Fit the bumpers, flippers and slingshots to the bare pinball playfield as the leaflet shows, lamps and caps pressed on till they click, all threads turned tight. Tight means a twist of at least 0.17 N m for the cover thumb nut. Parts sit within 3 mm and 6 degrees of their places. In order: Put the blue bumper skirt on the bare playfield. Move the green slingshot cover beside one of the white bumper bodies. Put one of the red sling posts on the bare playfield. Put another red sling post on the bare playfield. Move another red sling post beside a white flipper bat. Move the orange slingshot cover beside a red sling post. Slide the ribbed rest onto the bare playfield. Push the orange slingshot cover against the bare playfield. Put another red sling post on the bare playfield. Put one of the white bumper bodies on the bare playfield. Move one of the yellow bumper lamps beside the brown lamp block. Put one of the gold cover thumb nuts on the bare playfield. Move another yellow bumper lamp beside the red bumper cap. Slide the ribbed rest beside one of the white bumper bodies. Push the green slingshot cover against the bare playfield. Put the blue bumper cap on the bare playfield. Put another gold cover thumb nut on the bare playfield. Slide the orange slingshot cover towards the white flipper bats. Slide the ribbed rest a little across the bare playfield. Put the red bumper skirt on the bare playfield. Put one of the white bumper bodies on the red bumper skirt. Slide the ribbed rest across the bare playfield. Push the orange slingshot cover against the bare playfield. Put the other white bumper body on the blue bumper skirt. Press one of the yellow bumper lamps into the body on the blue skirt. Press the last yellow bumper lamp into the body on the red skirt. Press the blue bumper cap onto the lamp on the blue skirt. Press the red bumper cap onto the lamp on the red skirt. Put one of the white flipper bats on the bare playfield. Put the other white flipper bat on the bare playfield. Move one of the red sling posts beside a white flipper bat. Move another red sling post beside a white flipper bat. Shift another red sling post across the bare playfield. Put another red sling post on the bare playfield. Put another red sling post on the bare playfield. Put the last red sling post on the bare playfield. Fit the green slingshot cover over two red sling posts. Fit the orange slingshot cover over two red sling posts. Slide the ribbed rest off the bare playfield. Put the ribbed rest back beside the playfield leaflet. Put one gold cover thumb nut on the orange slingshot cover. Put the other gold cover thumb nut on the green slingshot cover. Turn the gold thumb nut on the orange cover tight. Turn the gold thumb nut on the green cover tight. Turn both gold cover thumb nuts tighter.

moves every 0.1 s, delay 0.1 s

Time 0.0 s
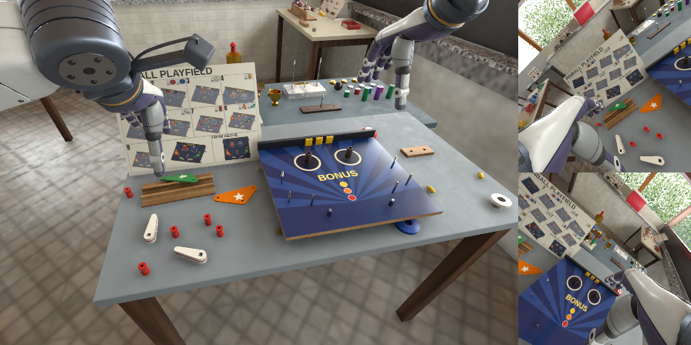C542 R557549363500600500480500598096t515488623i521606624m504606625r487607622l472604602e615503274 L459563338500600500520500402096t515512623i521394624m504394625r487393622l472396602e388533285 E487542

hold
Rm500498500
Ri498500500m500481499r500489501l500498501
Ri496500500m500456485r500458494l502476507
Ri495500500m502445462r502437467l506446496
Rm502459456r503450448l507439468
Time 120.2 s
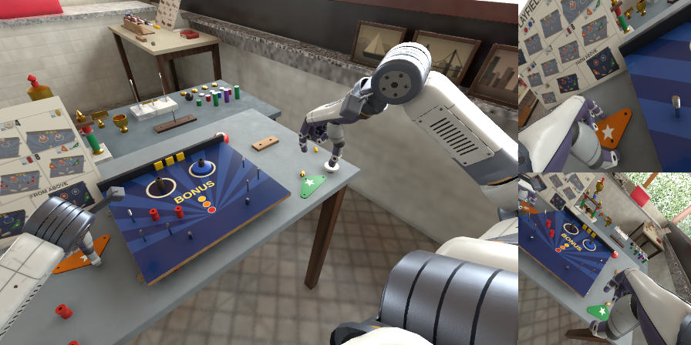C540 R533582363500600500430500572037t515511625i515583626m506543574r490540566l478539560e611577310 L401630334500600501584501445040t515492624i515417625m506456574r490460566l478461559e396601243 E461540

Lt500495500i500505500
Lt500495500i500505500
Li500505500
Lt500499500i500501500
Lt501492500i501507499m500500499r500500499l501500499
Lm500500498r500500497l501500498
Lt501491500i501507500m500500497
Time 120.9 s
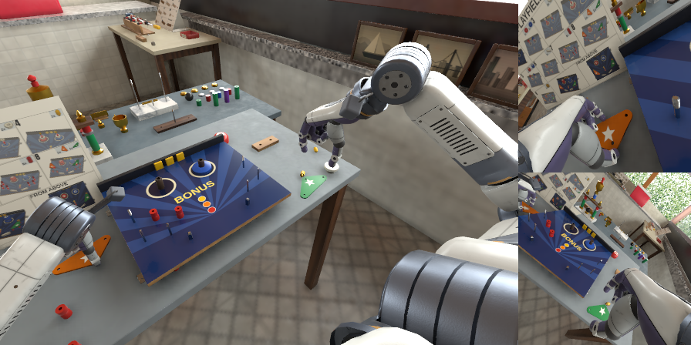C540 R533582363500600500430500572037t515511625i515583626m506543574r490540566l478539560e611576310 L401630334500600501584501445035t515489624i515423625m506456573r490460565l479460558e396601243 E461540

Lt501491500i501506500m500500497r500500497l500500498
Li501507500r500499498
hold
Lm500500499
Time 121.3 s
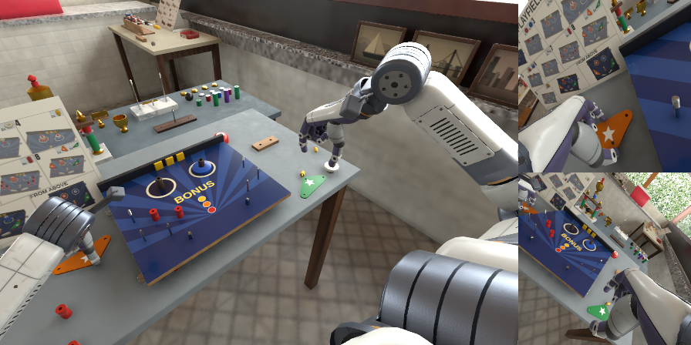C540 R533582363500600500430500572037t515511625i515583626m506543574r490540566l478539560e611576310 L401630334499600501584501445034t515488625i515423625m507456569r490459562l479460556e396601243 E461540

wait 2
L500502500
hold
L499501500
hold
Lt500490499i500507499l500500499
L500502500t500490499i500508499m500500499r500500499
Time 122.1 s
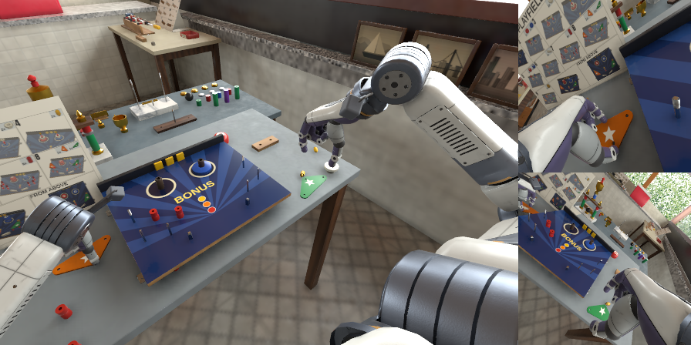C540 R533582363500600500430500572037t515511625i515583626m506543574r490540566l478539560e611576310 L401630334499600501584501445028t515484624i516426625m507456569r490459562l478460556e396601243 E461540

Lt500491499i500509499
Lt501491499i501510498m500500498r500499498l501499499
Lt501490499i501511498l501499498
L500502500t501488498i502512497m500500498r500499498
L500501500t501487498i502513497
Lt501486498i502514497m500500498r500499498l500500499
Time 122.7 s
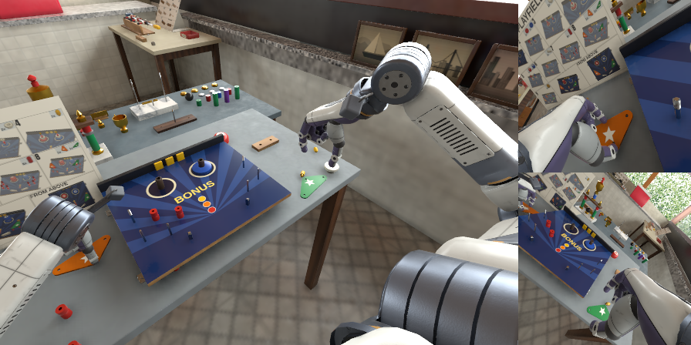C540 R533582363500600500430500572037t515511625i515583626m506543574r490540566l478539560e611576310 L401630334500600500584501445027t515483624i516427625m507456566r490458559l479459554e396601243 E461540

Lt501485497i501516496
Lt501483497i501517496m500499498l500499499
hold
Lt501481496i502518495m500499498r500500498l500499498
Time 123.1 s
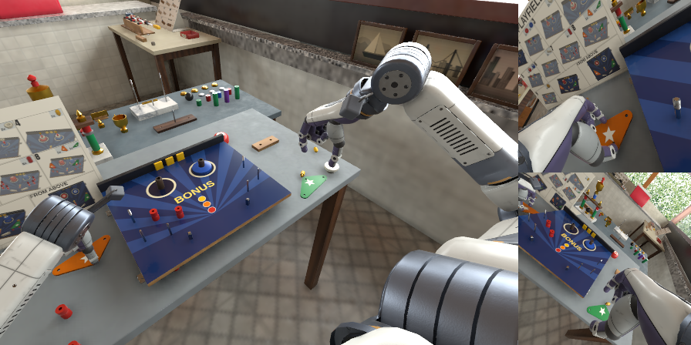C540 R533582363500600500430500572037t515511625i515583626m506543574r490540566l478539560e611576310 L401630334500600500584501445027t515483624i515427625m507455564r490457557l478458552e396601243 E461540

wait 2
L500498500
L500494500
L500487500
L500481500
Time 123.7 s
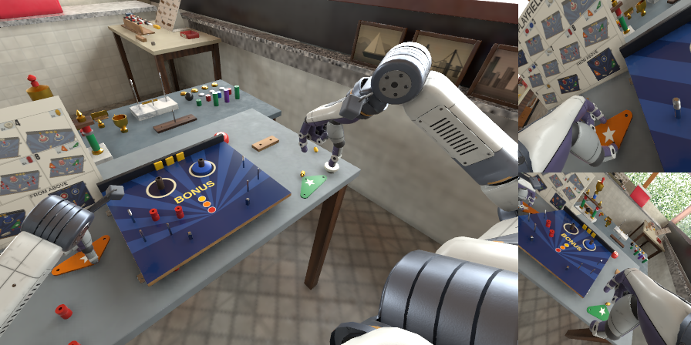C540 R533582363500600500430500572037t515511625i515583626m506543574r490540566l478539560e611576310 L401629334499600500584501445027t515483624i514427625m507455563r490458556l478458551e396600243 E461540

L500470499500502500500e492485505
L500464497500506500500
L499470495500517500500
L500485494499529500500
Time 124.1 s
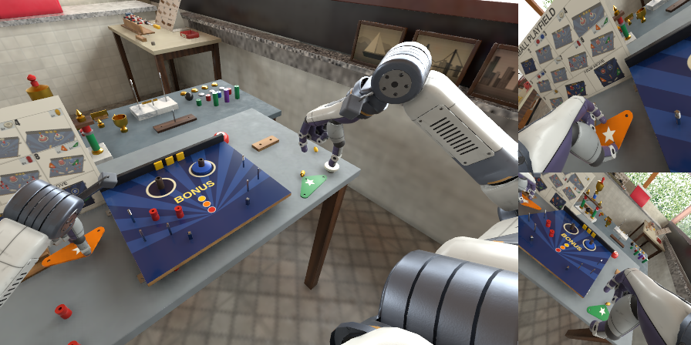C540 R533582363500600500430500572037t515511625i515583626m506543574r490540566l478539560e611576310 L401616333499600501578501437027t515483624i514427625m507455563r490458556l478458551e392595243 E461540

L500495494499536500500
L500498494500538500500
L500499494500538500500
L500500494500537499500
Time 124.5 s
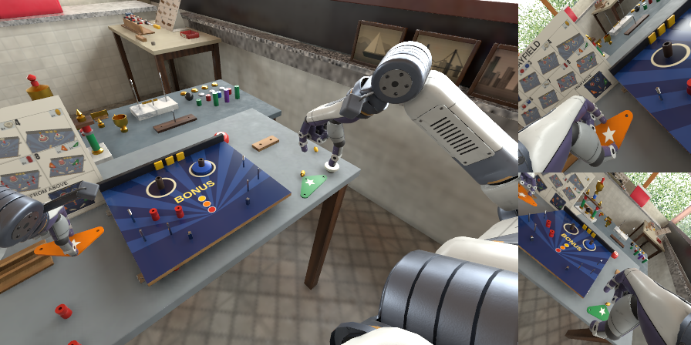C540 R533582363500600500430500572037t515511625i515583626m506543574r490540566l478539560e611576310 L401614331499600500539500408027t515483624i514427625m507455563r490458556l478458551e385593234 E461540

L500500494500538499500
L499500493501538499500
L499500493501537500500
L499500493500537500500
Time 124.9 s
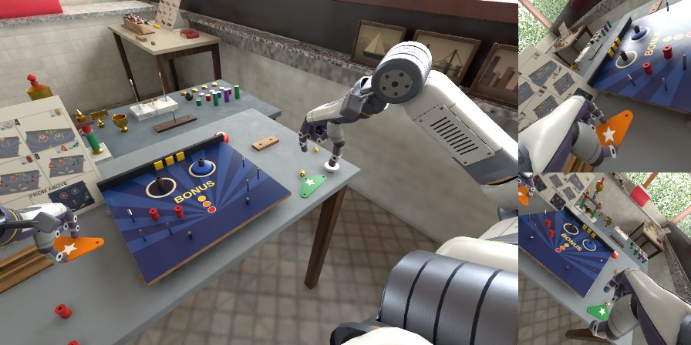C540 R533582363500600500430500572037t515511625i515583626m506543574r490540566l478539560e611576310 L401614328499600500495500400027t515483624i514427625m507455563r490458556l478458551e381591228 E461540

L499500493500538500500
L500500493500538499500
L500500493500537499500
L500500494500537500500
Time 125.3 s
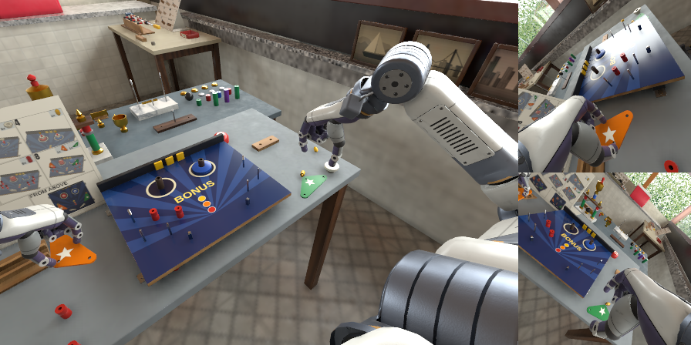C540 R533582363500600500430500572037t515511625i515583626m506543574r490540566l478539560e611576310 L401614325500600501447501415027t515483624i514427625m507455563r490458556l478458551e380589229 E461540

L500500494500538500500
L501500493500538500500
L500500493500538500500
L500500493499537501500
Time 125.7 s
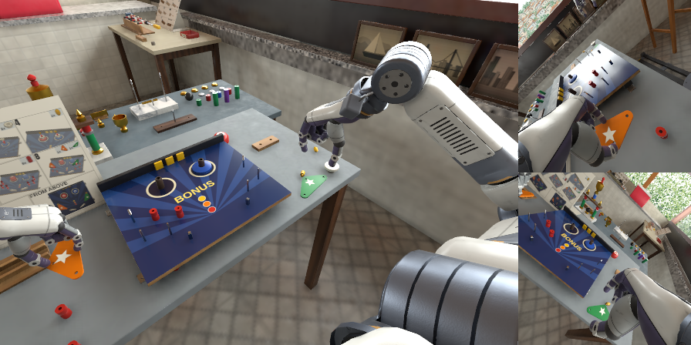C540 R533582363500600500430500572037t515511625i515583626m506543574r490540566l478539560e611576310 L401614323500600501413501452027t515483624i514427625m507455563r490458556l478458551e383586237 E461540

L500500494499537501500
L500500494500538501500
L500501494500538500500e511481526
L500501494499538500500e510475525
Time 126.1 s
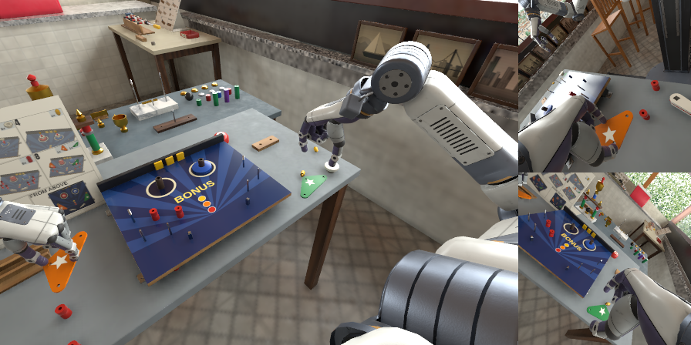C540 R533582363500600500430500572037t515511625i515583626m506543574r490540566l478539560e611576310 L401614320500600501400500500027t515483624i514427625m507455563r490458556l478458551e387580247 E461540

L500501495499537501500e508469522
L500503495500536501500e508471521
L500510494500531500500e507480515
L499518493500524500500e505489510
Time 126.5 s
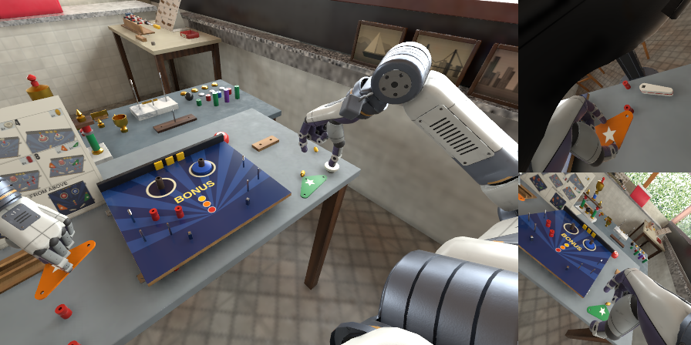C540 R533582363500600500430500572037t515511625i515583626m506543574r490540566l478539560e611576310 L401616318500600501415500552027t515483624i514427625m507455563r490458556l478458551e390570255 E461540

L499523495500513500500e503498505
L499521498500505500500e502499504
L500514500
hold
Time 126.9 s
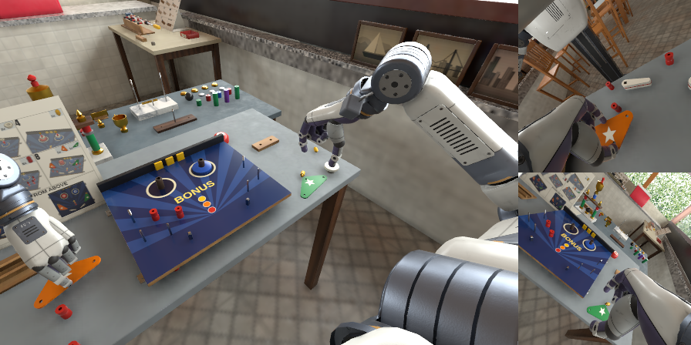C540 R533582363500600500430500572037t515511625i515583626m506543574r490540566l478539560e611576310 L401623316500600500421500562027t515483624i514427625m507455563r490458556l478458551e391569256 E461540

hold
hold
hold
L501500500498503503500
L502500499496505505500
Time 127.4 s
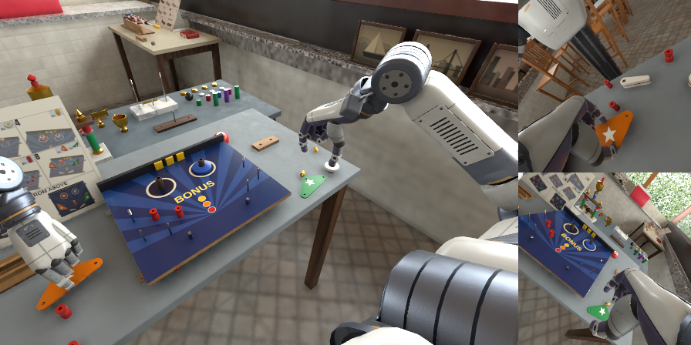C540 R533582363500600500430500572037t515511625i515583626m506543574r490540566l478539560e611576310 L401624316499600500422499562027t515483624i514427625m507455563r490458556l478458551e392569256 E461540

L502500500497504505500
L500501499
L500503500
L500505500
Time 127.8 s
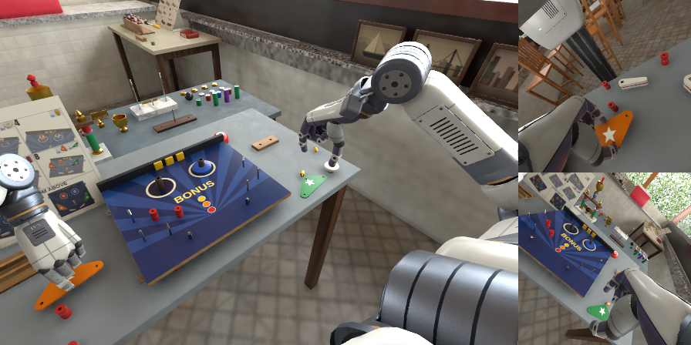C540 R533582363500600500430500572037t515511625i515583626m506543574r490540566l478539560e611576310 L401624316494600497424497565027t515483624i514427625m507455563r490458556l478458551e393569258 E461540

L500507500
L500508500
L500507500
L500505500
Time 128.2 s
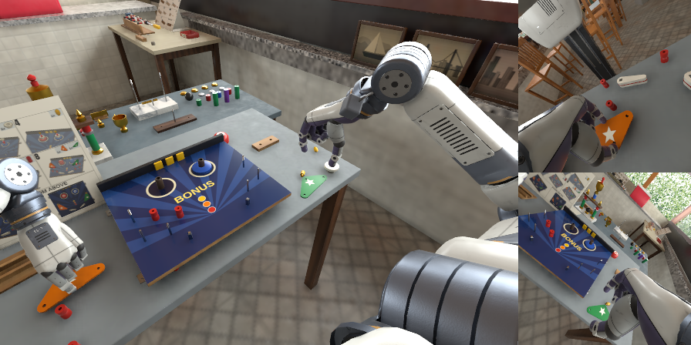C540 R533582363500600500430500572037t515511625i515583626m506543574r490540566l478539560e611576310 L401627316494600497424498565027t515483624i514427625m507455563r490458556l478458551e393570258 E461540

L500505500
L500505500
L500504500
hold
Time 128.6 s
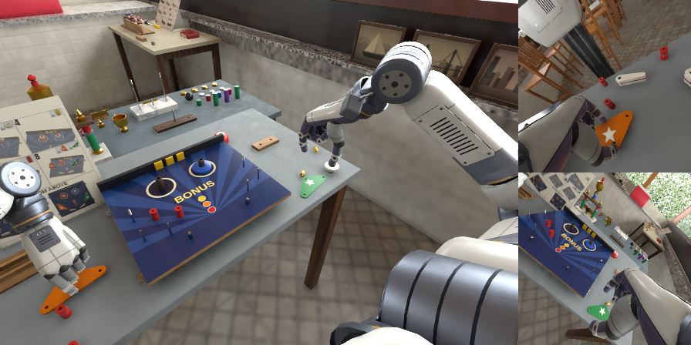C540 R533582363500600500430500572037t515511625i515583626m506543574r490540566l478539560e611576310 L401629316494600497424498565027t515483624i514427625m507455563r490458556l478458551e394571258 E461540

hold
hold
L500500500t501483497i503516497l500500501
Lt500491499i502507499m500501505r500502502
Lt499500500i501497500m500501508r500502507l500501504
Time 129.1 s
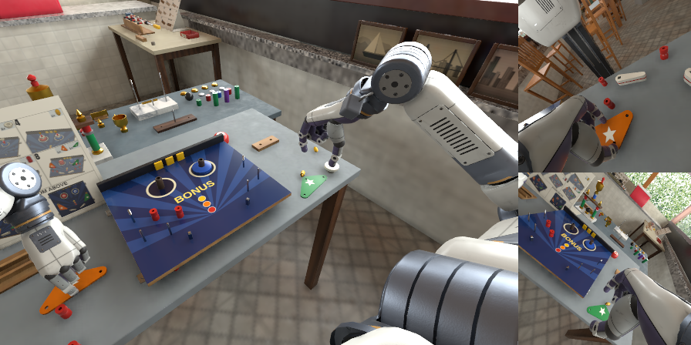C540 R533582363500600500430500572037t515511625i515583626m506543574r490540566l478539560e611576310 L401629316494600497424498565027t516482624i515427625m507455564r490458557l478458552e394571258 E461540

Lt500504500i500494500m500499507r500502509l501502505
Li499493500m500500506
Lt500504500i499496500m500501504r500499503l500500502
Li500499500r500500501l500500502
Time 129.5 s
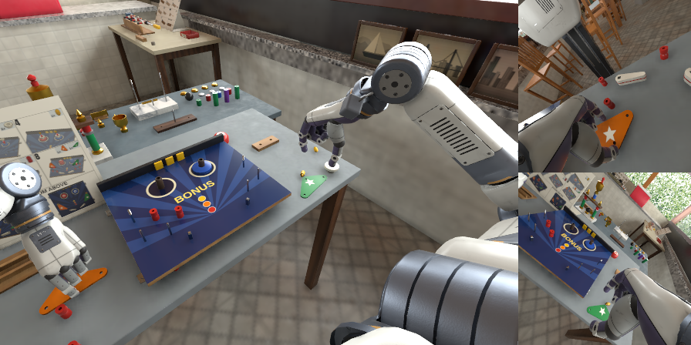C540 R533582363500600500430500572037t515511625i515583626m506543574r490540566l478539560e611576310 L401629316494600497424498565033t515486624i515420625m507456574r490460565l478460557e394571258 E461540

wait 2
Ll500500501
L500499500
L500498500
L500497500l501501501
L500496500
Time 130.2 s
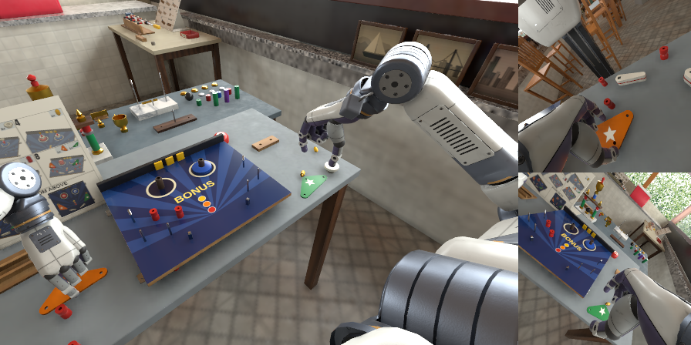C540 R533582363500600500430500572037t515511625i515583626m506543574r490540566l478539560e611576310 L401628316494600497424498565033t515487624i515420625m507456574r490460566l479460559e394571258 E461540

L500491500
L500485500e497489500
L495477498499499500500e495481499
L486470496499496500500e492476497
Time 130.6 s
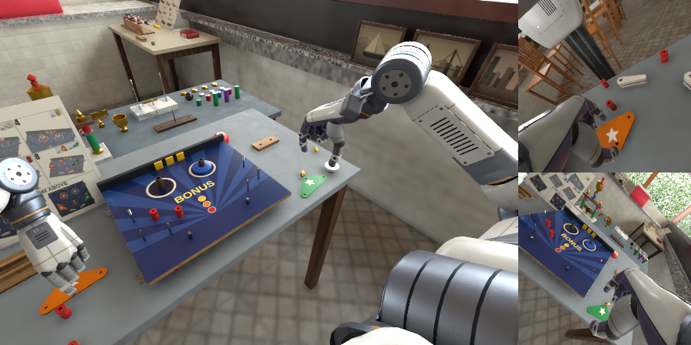C540 R533582363500600500430500572037t515511625i515583626m506543574r490540566l478539560e611576310 L400623316494600497424498565033t515487624i515420625m507456574r490460566l479461559e393567258 E461540

L481470495497488499500
L481480496495476499500
L482492497492467499500
L480498496491464499500
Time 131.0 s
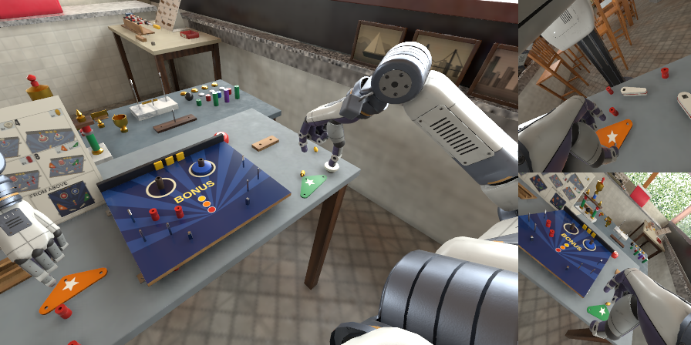C540 R533582363500600500430500572037t515511625i515583626m506543574r490540566l478539560e611576310 L393614314497599490409502542033t515487624i515420625m507456574r490460566l479461559e390563256 E461540

L477499495491464499500
L474499494492464499500
L471500494492463499500
L470501493492464500500e486501480
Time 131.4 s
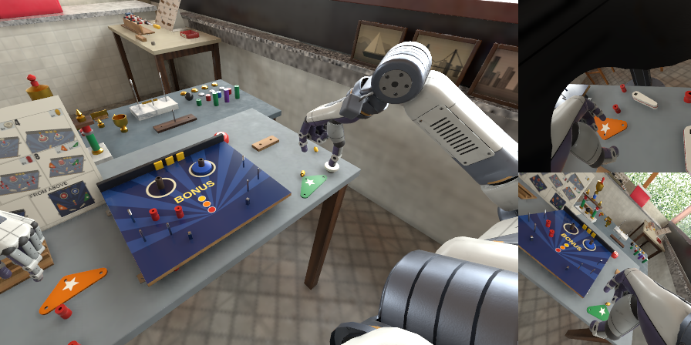C540 R533582363500600500430500572037t515511625i515583626m506543574r490540566l478539560e611576310 L385614312505598479400505499033t515487624i515420625m507456574r490460566l479461559e386565251 E461540

L471501493491464500500e485499479
L471500493491464500500e484499476
L471500493492464499500e485502472
L470500492493464498500
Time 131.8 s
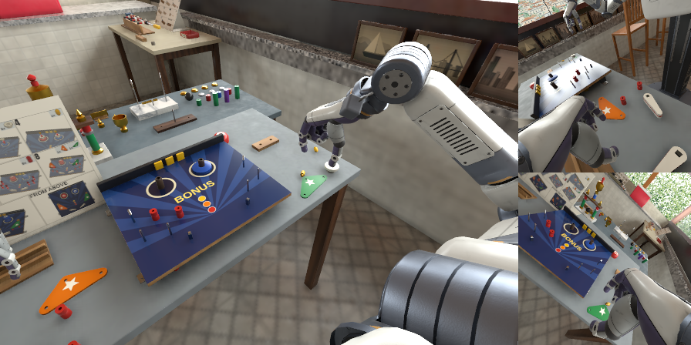C540 R533581363500600500430500572037t515511625i515583626m506543574r490540566l478539560e611576310 L373614309519594473416502446033t515487624i515420625m507456574r490460566l479461559e380564242 E461540

L470500491495464496500
L470501490497463494500
L470501490499463493500
L470501490500464492500
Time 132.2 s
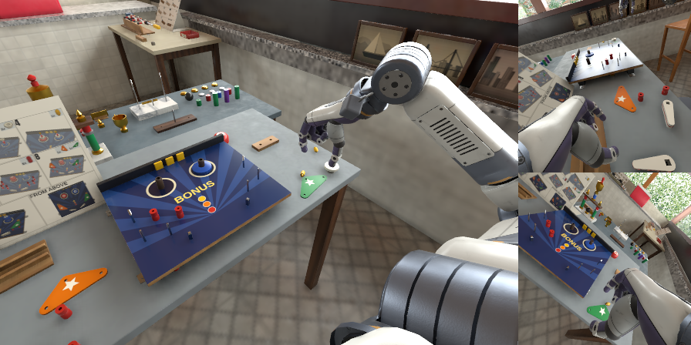C540 R533582363500600500430500572037t515511625i515583626m506543574r490540566l478539560e611576310 L363614306535591480447502415033t515487624i515420625m507456574r490460566l479461559e373567228 E461540

L471501490501464491500
L471500490501464491500e491504453
L471501489501463492500
L471501489500463492500
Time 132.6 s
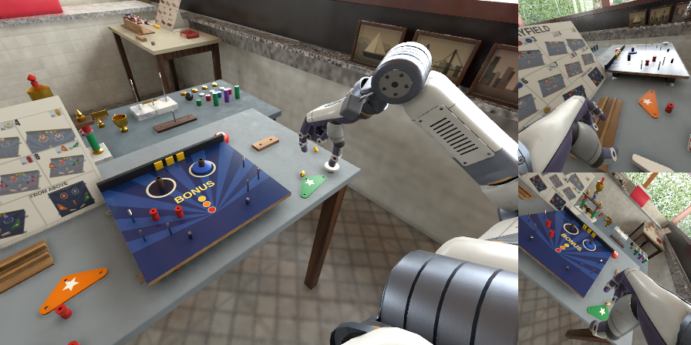C540 R533582363500600500430500572037t515511625i515583626m506543574r490540566l478539560e611576310 L352614304551586501493506400033t515487624i515420625m507456574r490460566l479461559e369569210 E461540

L473501488500463491500
L473500489501464491500
L475502490501465492500e500492463
L478504491501467493500e500491470
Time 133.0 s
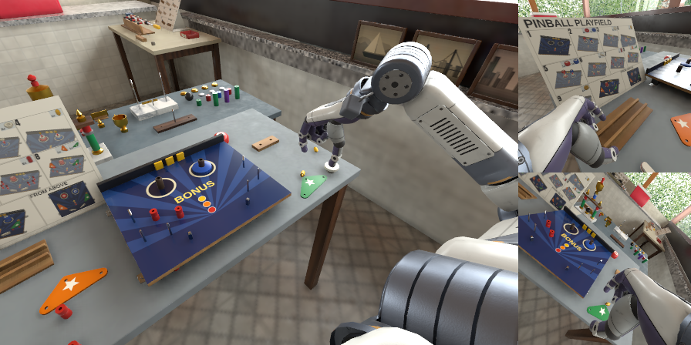C540 R533582363500600500430500572037t515511625i515583626m506543574r490540566l478539560e611577310 L341614300553580528542504409033t515487624i515420625m507456574r490460566l479461559e368569195 E461540

L484508493500475494500
L491514496500487497500
L496516499
hold
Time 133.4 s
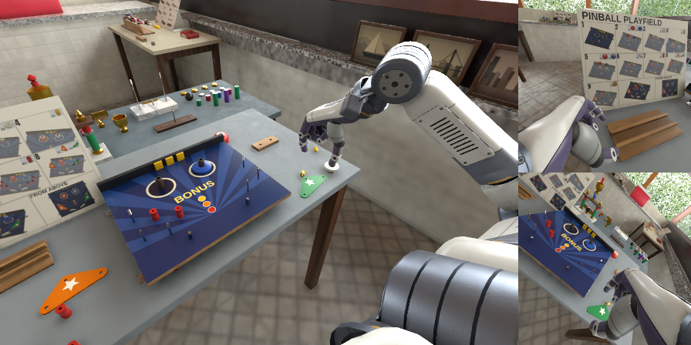C540 R533582363500600500430500572037t515511625i515583626m506543574r490540566l478539560e611576310 L335619299548577543566500425033t515487624i515420625m507456574r490460566l479461559e368568190 E461540

L499502501
hold
hold
L502505502t500499500i500501500
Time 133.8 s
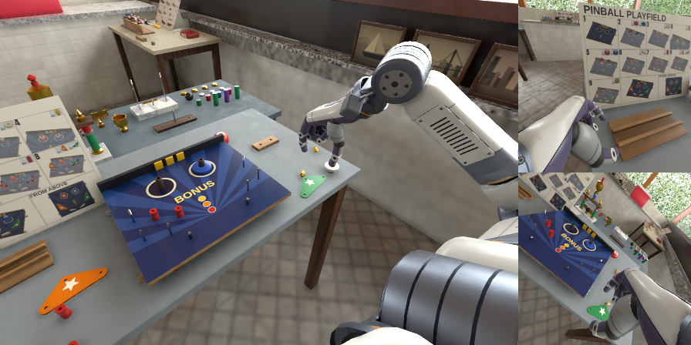C540 R533582363500600500430500572037t515511625i515583626m506543574r490540566l478539560e611576310 L335619299548577543566500425033t515487624i515420625m507456574r490460566l479461559e368569190 E461540

L505511504500499500500
L508517507
L510520509500498500500
L510519510
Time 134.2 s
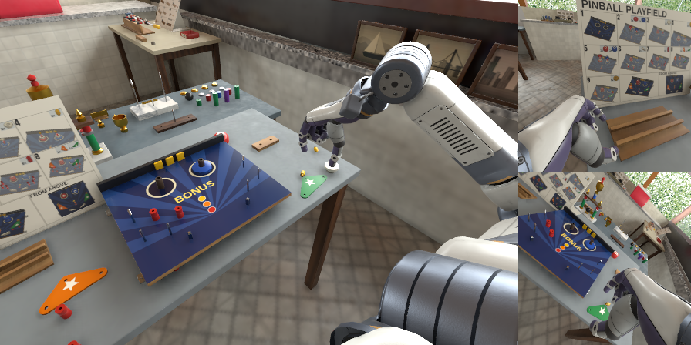C540 R533582363500600500430500572037t515511625i515583626m506543574r490540566l478539560e611576310 L337624301548577543567500426032t515486624i515421625m507456574r490460566l479461559e369571191 E461540

L510516509
L507509507
L506506505
hold
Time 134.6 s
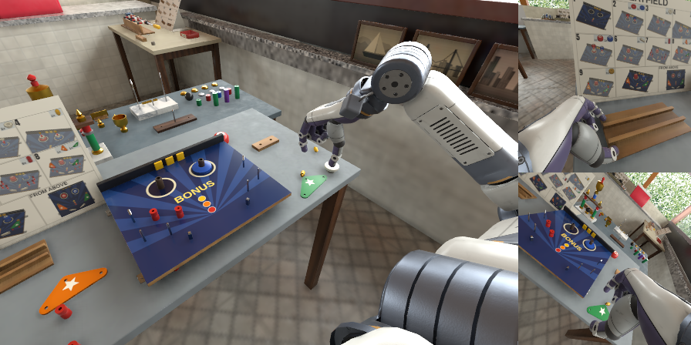C540 R533582363500600500430500572037t515511625i515583626m506543574r490540566l478539560e611576310 L340629304547577544568500426032t516486624i515421625m507456574r490460566l479461559e369573193 E461540

hold
L501503501t498500500
hold
Li500499500
Lt499495500i500505500
hold
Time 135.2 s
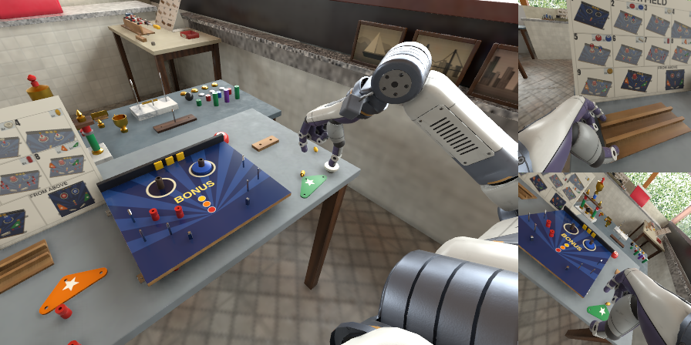C540 R533582363500600500430500572037t515511625i515583626m506543574r490540566l478539560e611576310 L341629304547577544568500426032t516485624i515422625m507456574r490460566l479461559e369573194 E461540

hold
Lt499496500i500504500
Lt498496500i499504500
Lt498496500i499504500
Lt498495500i499505500
Lt499500500i500505500
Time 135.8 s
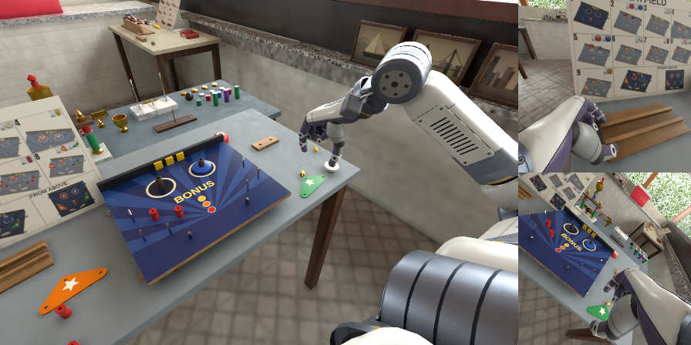C540 R533582363500600500430500572037t515511625i515583626m506543574r490540566l478539560e611576310 L341629305547576544568501426024t516481625i515428626m507457574r490460566l479461559e369573194 E461540

Li500506500
Lt499491498i501508498m500500499
Lt500481496i502516496m500500497r500500497l500500498
Lt501474493i503522493
Lm500500497r500500497l501500497
Li503522493m500500497r500500497
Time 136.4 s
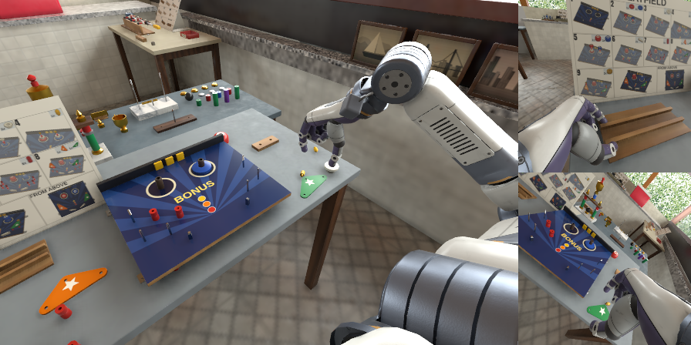C540 R533582363500600500430500572037t515511625i515583626m506543574r490540566l478539560e611576310 L341629305547577544568501426021t516479624i515430625m507456571r491460563l479461557e369573194 E461540

Lm500500497r500500497l501500497
Lm500500497r500500497
hold
L501503500m500500497r499499497l500500498
L507503504499501500500
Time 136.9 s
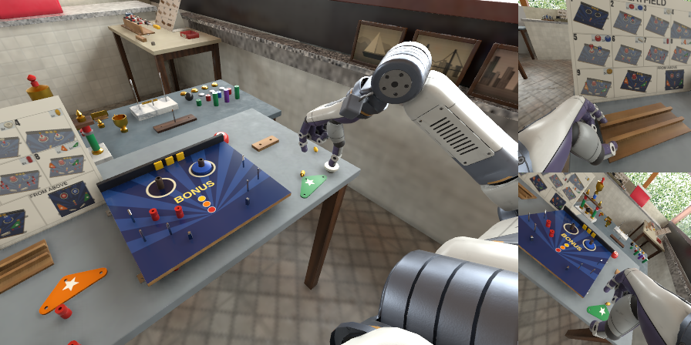C540 R533582363500600500430500572037t515511625i515583626m506543574r490540566l478539560e611576310 L341629305547577544568501426021t517479624i515430625m507456567r491460559l479461554e369573193 E461540

L516503509m500500497l500499498
L528503516499502500500e498492507
L537502521499503499500i503523493m500499498r500499499l500499499e498490510
L541502524500503499500e498491513
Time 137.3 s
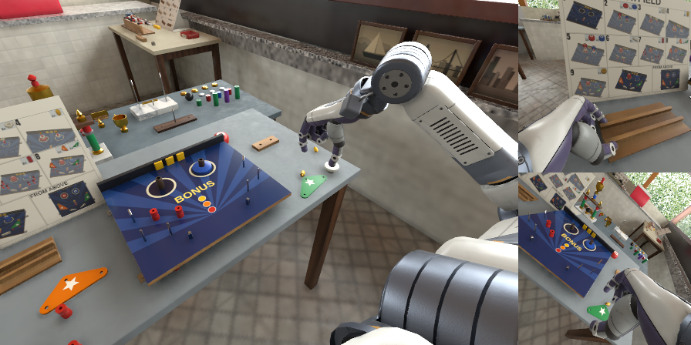C540 R533582363500600500430500572037t515511625i515583626m506543574r490540566l478539560e611576310 L348629309547577543567501425021t516479624i515430625m507456564r490460557l479460552e368570196 E461540

L541502524500503499500e498491516
L540501523500503500500r500498499l500499499
L540501523499503500500
L536501523
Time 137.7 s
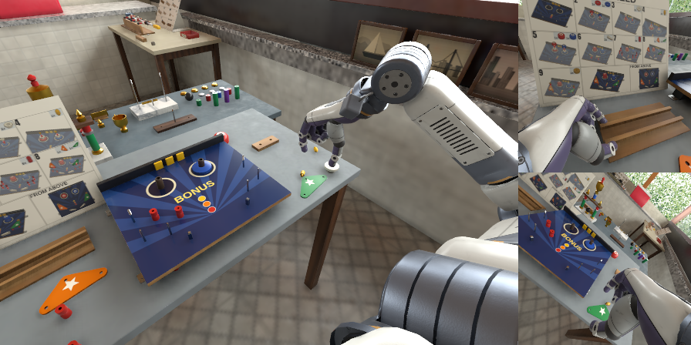C540 R533582363500600500430500572037t515511625i515583626m506543574r490540566l478539560e611576310 L363629317549577542564501423021t516479624i515430625m507455563r490458556l478459551e368566202 E461540

L531501523t501479495i503521494
L528501524t501476494i503523493
L527501524
L526501524e504500524
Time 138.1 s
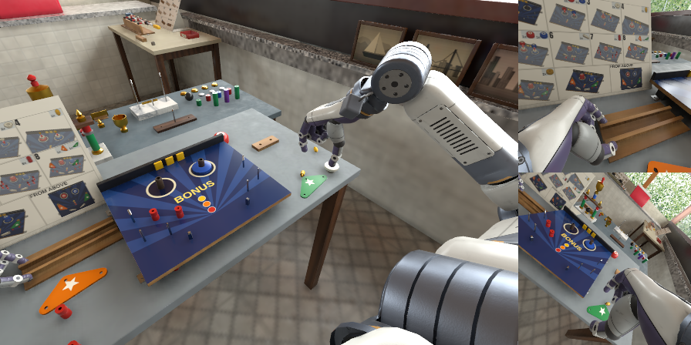C540 R533582363500600500430500572037t515511625i515583626m506543574r490540566l478539560e611576310 L377629327550577541563501422021t516479624i514430625m507455563r490457556l478459551e368563211 E461540

L524501524500499500500e504503521
L523501524500498500500
L523501524t501483496i503516496
L524501524t501481495i503518495
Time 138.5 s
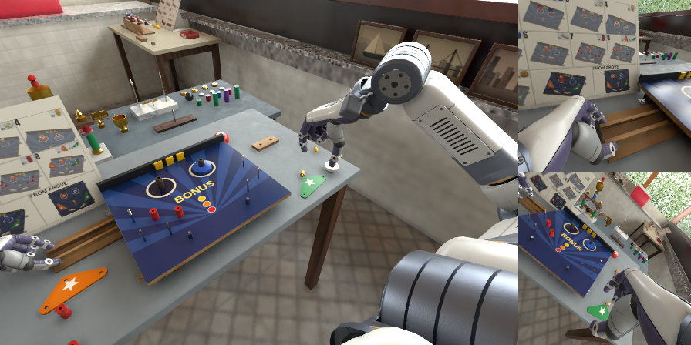C540 R533581363500600500430500572037t515511625i515583626m506543574r490540566l478539560e611576311 L385628335549577541564501423021t516479624i514430625m507455563r490457556l478459551e370565220 E461540

L523501523500498500500t502478495i504520495
L524501522500499500500t502476494i503523493
L524501521
L524501521500501500500
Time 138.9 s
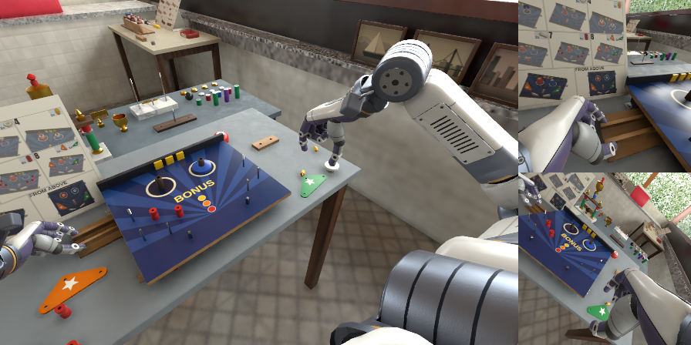C540 R533581363500600500430500572037t515511625i515583626m506543574r490540566l478539560e611576311 L396628345549577542565500424021t515478624i514430625m507455563r490457556l478459551e373570227 E461540

L523501520500501500500e510505522
L523502520500501500500e510502522
L523501518500502500500
L521501512500502500500
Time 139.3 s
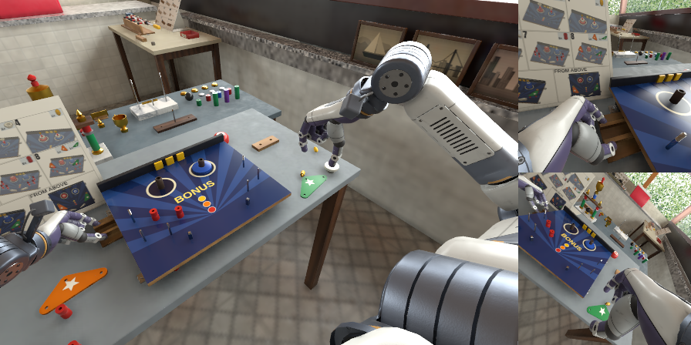C540 R533582363500600500430500572037t515511625i515583626m506543574r490540566l478539560e611576310 L404629351549577541564500423021t515479624i514430625m507455563r490457556l478459551e377572235 E461540

L518501503500503500500
L516501494500503500500t502480495i503519495
L513501487t502478494i504522494
L508501485t502477494i504523493
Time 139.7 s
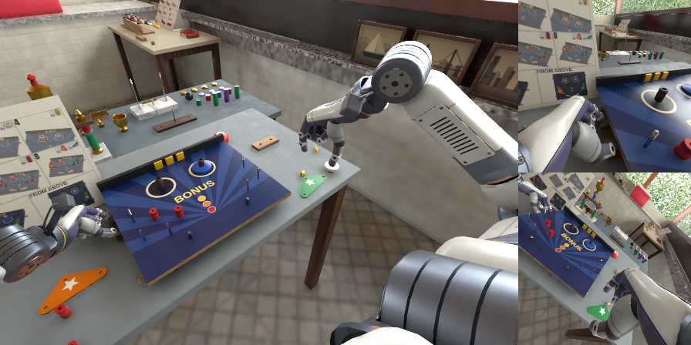C540 R533582363500600500430500572037t515511625i515583626m506543574r490540566l478539560e611576310 L411629352551577539561501421021t516479624i514430625m507455563r490457556l478459551e378573235 E461540

L501501486500499499500
L490501492500497499500t501480495i502520494
L482501499500495500500t500487497i501513497
L477501506499495500500t501484497i502515497
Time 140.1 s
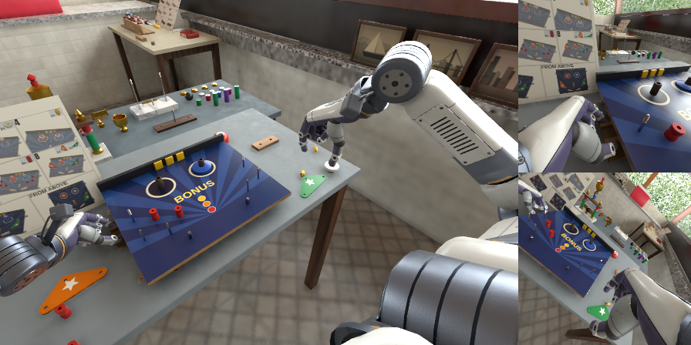C540 R533582363500600500430500572037t515511625i515583626m506543574r490540566l478539560e611576310 L409629348550576541563501423022t516479624i515430625m507455563r490457556l478459551e376575231 E461540

L480501510499495500500t502482496i503517496
L491501514t502479495i503519495
L503501514t502476494i503521494e506499513
L507501510t502479495i502519495e505499511
